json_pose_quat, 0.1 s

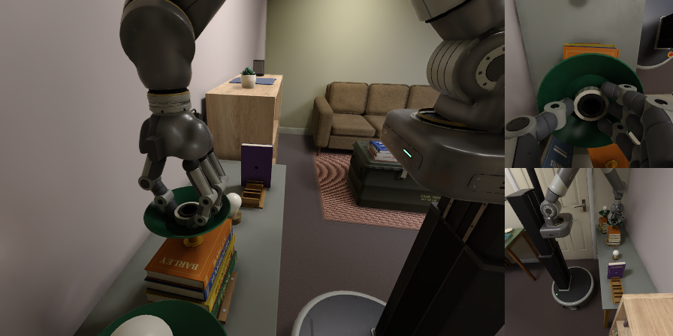R 556 201 243, -3 2 -100, -100 5 3, 48, tips 0 -33 176, 30 25 176, 0 38 178, -30 25 176. Base. Camera 385 532 510, 13 -88 -46, -99 -16 2
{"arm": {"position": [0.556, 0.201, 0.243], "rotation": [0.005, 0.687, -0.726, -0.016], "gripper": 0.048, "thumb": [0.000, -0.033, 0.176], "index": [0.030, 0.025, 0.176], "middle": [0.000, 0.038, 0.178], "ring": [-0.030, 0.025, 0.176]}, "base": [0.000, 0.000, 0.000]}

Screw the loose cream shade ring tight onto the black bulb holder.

{"arm": {"position": [0.556, 0.199, 0.243], "rotation": [0.003, 0.609, -0.793, -0.016], "gripper": 0.033, "thumb": [0.000, -0.015, 0.171], "index": [0.030, 0.021, 0.175], "middle": [0.000, 0.017, 0.173], "ring": [-0.030, 0.022, 0.175]}}
